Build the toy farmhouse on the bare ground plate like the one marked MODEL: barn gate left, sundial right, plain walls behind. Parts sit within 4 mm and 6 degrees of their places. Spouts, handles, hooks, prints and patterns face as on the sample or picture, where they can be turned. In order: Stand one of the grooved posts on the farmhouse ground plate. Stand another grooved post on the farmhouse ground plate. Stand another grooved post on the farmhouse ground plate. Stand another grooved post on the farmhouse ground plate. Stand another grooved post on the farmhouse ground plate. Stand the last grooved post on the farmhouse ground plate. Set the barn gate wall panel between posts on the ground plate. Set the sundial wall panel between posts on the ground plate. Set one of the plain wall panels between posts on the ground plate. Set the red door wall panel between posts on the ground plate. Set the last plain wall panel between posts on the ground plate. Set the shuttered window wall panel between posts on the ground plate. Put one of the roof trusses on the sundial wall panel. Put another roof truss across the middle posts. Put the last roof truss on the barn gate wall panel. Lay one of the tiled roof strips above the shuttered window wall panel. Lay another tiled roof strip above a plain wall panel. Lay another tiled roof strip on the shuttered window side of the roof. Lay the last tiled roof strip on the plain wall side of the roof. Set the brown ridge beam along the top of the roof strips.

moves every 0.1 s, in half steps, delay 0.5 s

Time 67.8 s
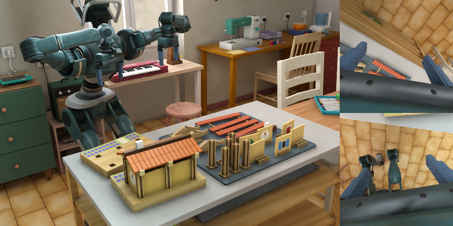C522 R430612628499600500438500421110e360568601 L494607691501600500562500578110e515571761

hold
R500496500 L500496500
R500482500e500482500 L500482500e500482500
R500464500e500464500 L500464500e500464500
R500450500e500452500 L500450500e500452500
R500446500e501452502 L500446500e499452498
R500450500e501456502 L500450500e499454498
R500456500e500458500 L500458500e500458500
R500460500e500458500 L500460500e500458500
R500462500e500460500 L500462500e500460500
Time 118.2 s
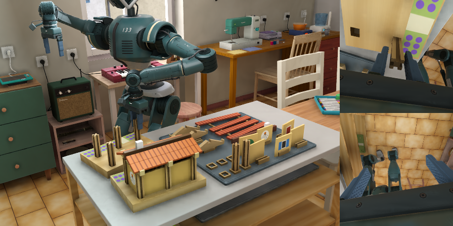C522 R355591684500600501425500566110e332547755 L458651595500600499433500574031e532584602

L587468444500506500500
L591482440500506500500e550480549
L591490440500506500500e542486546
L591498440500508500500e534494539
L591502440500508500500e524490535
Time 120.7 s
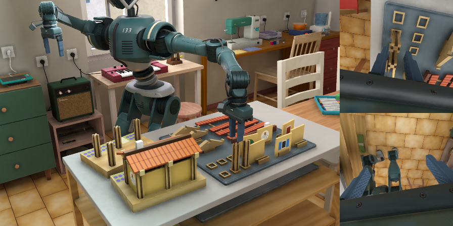C522 R355591684500600501425500566110e332548755 L552642535499600500452500588031e543577609

L498512501502496499500
L498528501502490499500
L498542501500492500500
L501550502
L501548502
L500538500
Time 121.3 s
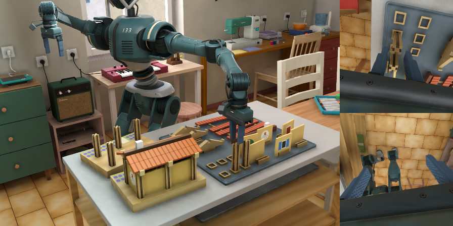C522 R355591684500600501425500566110e332547755 L552642535500600500452500588031e543578609

L500522500
L500508500
hold
hold
L500500500500500500469
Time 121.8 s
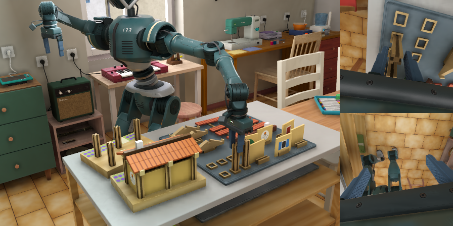C522 R355591684500600501425500566110e332547755 L552653535500600500448500585031e540580607

hold
hold
hold
hold
hold
hold
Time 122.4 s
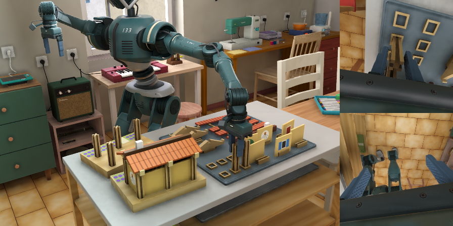C522 R355591684500600501425500566110e332547755 L552655535500600500448500585027e540581607

hold
L500484500
L500464500
L493436504
L481418511500498500500
L457420526
L433438542501496502500
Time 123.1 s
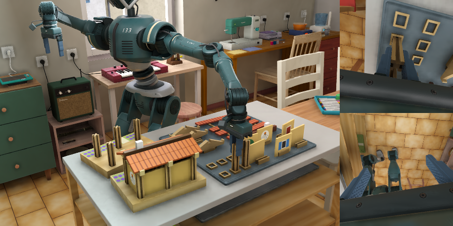C522 R355591684500600501425500566110e332547755 L552653535500600500448500585019e541580607

L415462552501494502500e537484540
L408480555501494502500e527492535
L403492556501494502500
L402498555501494502500
L398500550501494502500
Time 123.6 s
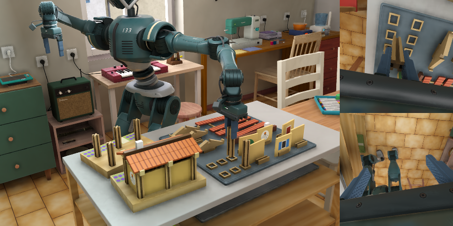C522 R355591684500600501425500566110e332547755 L542635542500600500446500584019e548574615

L396500544501496502500
L395500537501496502500
L393500529501494502500
L391500520501494502500
L390500513500494500500
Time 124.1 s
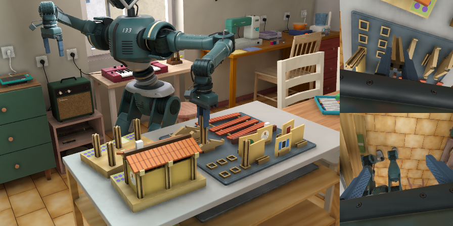C522 R355591684500600501425500566110e332548755 L519633554501600499442501581019e553572622

L390500507500494500500
L391500501500494500500
L392502497500494500500
L395508495e428518446
L404520495500496500500e428514453
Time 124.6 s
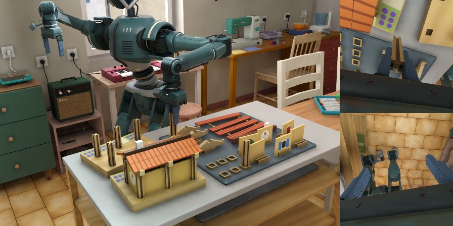C522 R355591684500600501425500566110e332548755 L491633561500600499438501579019e546575613

L415528496
L446534499501496502500
L476534500
L494522500498500501500
hold
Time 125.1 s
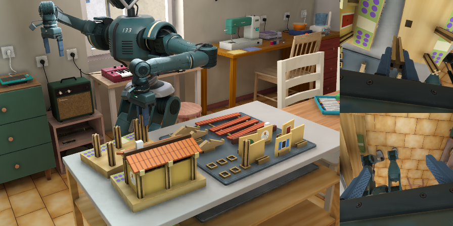C522 R355591684500600501425500566110e332547755 L463635561501600500435501576019e528581599

hold
hold
hold
L501512502
L501524502500498500500
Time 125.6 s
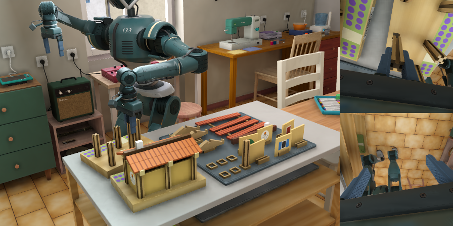C522 R355591684500600501425500566110e332548755 L456641560500600499434501575019e522583596

L503534500
L502532499
L500528500
L500522500
L500520500
L501520502
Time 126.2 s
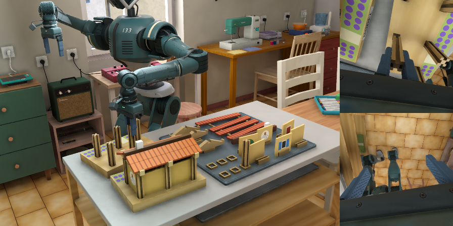C522 R355591684500600501425500566110e332548755 L456645560500600499433501574019e523584596

L501522502
L500524500
L500522500
L500520500
hold
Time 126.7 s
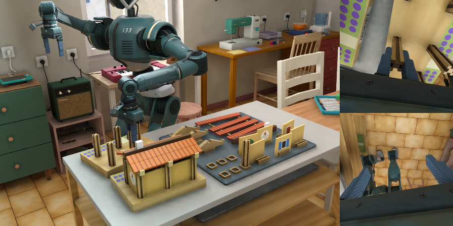C522 R355591684500600501425500566110e332548755 L456651560500600499433501574019e522586596

hold
L501512502
hold
L501512502500500500512
L501506502
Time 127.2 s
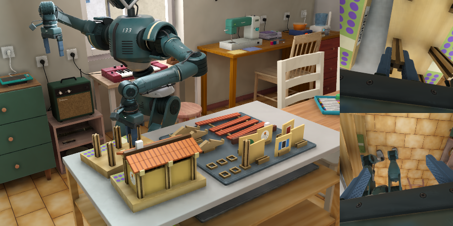C522 R355591684500600501425500566110e332548755 L456653560500600499433501574019e522587596

L500500500
hold
L500494500
hold
hold
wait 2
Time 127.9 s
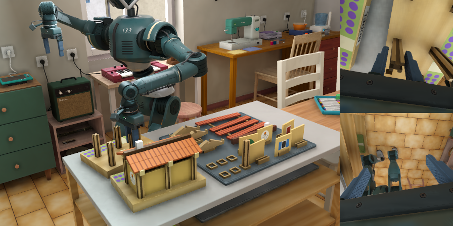C522 R355591684500600501425500566110e332548755 L456654560500600499433501574031e522587596

L500482500
L500460500
L506430498
L517410496
L548412491502502499500
L578430486502504499500
L601452482500506500500
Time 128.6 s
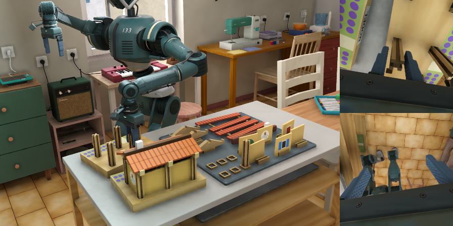C522 R355591684500600501425500566110e332548755 L456650560500600499433501574031e522586596

L611470482500506500500
L615486481500506500500
L614494479500506500500
L614500479500506500500
L615504481502506499500
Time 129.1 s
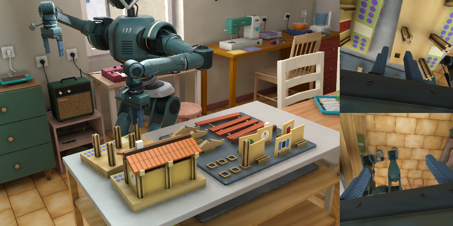C522 R355591684500600501425500566110e332548755 L471630558500600499435501576031e533579601

L615510481502504499500
L614512479500504500500
L615512481500506500500
L612512480499506498500e518496521
L609514480499506498500e512502514
